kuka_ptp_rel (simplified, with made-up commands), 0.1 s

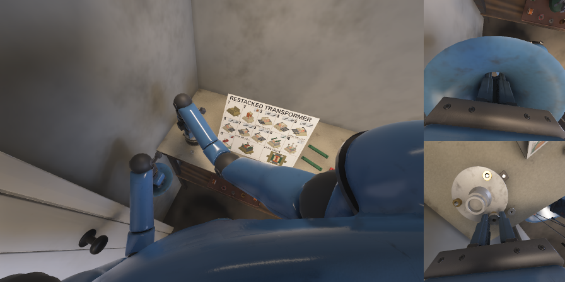R joints -17 34 73 0 -107 -95, 602 -53 103, 0 0 -100, -92 -38 0, 22. L joints -12 -3 116 0 -113 151, 400 146 53, 0 0 -100, -65 -76 0, 13. Torso joints 706. Base. Head -17 57. Camera 97 -21 798, 52 -16 -84, -30 -96 0

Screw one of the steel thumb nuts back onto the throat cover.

R: PTP_REL {A1 0.12, A2 0.23, A3 -0.41, A4 0.27, A5 -0.10, A6 12.81}
R: GRIP(0.0)
L: GRIP(18.2)
